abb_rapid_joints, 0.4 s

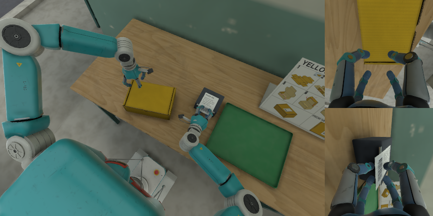R joints 55 37 -68 108 -5 -73 129, 579 -113 877, 92 8 -37, 33 -68 65, 30, tips 0 -22 124, 22 0 123, 0 22 123, -22 0 123. L joints 124 57 -125 100 124 -61 113, 480 240 972, 2 -1 -100, -37 -93 0, 54, tips 0 33 123, 33 0 123, 0 -34 123, -34 0 123. Torso joints 394. Base. Camera 232 -130 1632, 29 25 -92, 59 -81 -4
T_ROB_R: MoveAbsJ [55.1,37.2,-67.9,108.0,-5.4,-73.5,129.1], vmax, fine, tool0;
T_ROB_R: g_MoveTo 30.3;
T_ROB_R: Set_thumb [0.0,-22.1,123.5];
T_ROB_R: Set_index [21.7,0.0,123.1];
T_ROB_R: Set_middle [0.0,21.7,123.0];
T_ROB_R: Set_ring [-21.8,0.0,123.3];
T_ROB_L: MoveAbsJ [124.2,57.3,-124.8,99.5,124.5,-60.7,113.3], vmax, fine, tool0;
T_ROB_L: g_MoveTo 53.8;
T_ROB_L: Set_thumb [0.0,33.4,123.1];
T_ROB_L: Set_index [33.3,0.0,123.2];
T_ROB_L: Set_middle [0.0,-33.8,123.3];
T_ROB_L: Set_ring [-33.9,0.0,123.0];
Set_torso [393.5];
Set_base [0.0,0.0,0.0];

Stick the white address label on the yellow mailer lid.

T_ROB_R: g_MoveTo 19.3;
T_ROB_R: Set_thumb [0.0,-16.1,123.5];
T_ROB_R: Set_index [16.7,0.0,123.1];
T_ROB_R: Set_middle [0.0,16.7,123.0];
T_ROB_R: Set_ring [-16.8,0.0,123.3];
T_ROB_L: g_MoveTo 53.4;
T_ROB_L: Set_thumb [0.0,33.5,123.1];
T_ROB_L: Set_index [33.4,0.0,123.1];
T_ROB_L: Set_middle [0.0,-34.7,123.3];
T_ROB_L: Set_ring [-34.3,0.0,122.9];
